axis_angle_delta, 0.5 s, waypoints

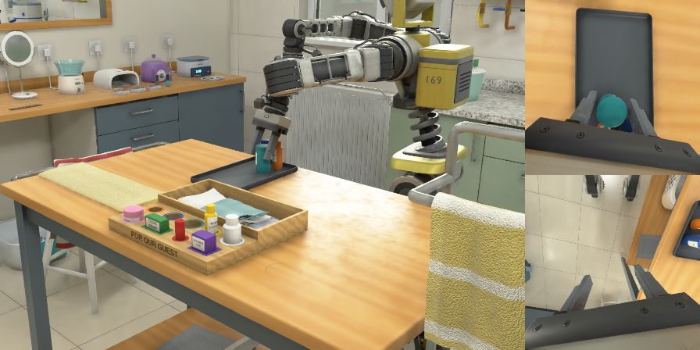R 429 25 183, 0 1 -100, -31 95 1, 75. L 339 338 62, 12 38 -92, 96 -30 1, 55. Base. Camera -644 1752 553, 54 -78 -31, -82 -57 1

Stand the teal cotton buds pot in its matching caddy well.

left position: 0.0 0.0 0.0; gripper: 4.8
base: 0.0 0.0 0.0
